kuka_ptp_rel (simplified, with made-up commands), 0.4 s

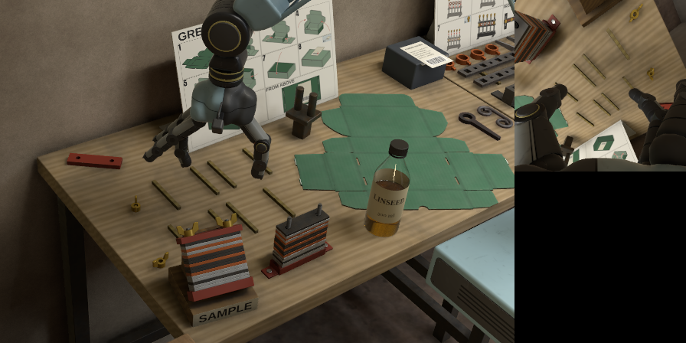R joints -20 30 18 106 -12 45 -2, 585 360 140, -1 1 -100, 69 72 0, 112, tips 0 -72 176, 30 125 157, 0 63 178, -30 121 160. Torso joints 511. Base. Camera -396 1070 1030, 62 -51 -60, -58 -81 8

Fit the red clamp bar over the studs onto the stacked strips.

PTP_REL {A1 3.27, A2 10.02, A3 4.93, A4 -14.41, A5 -5.94, A6 6.36, A7 -23.46}
GRIP(82.6)
SET_thumb({thumb_x 0.0, thumb_y 9.1, thumb_z 0.1})
SET_middle({middle_x 0.0, middle_y -14.1, middle_z -2.0})
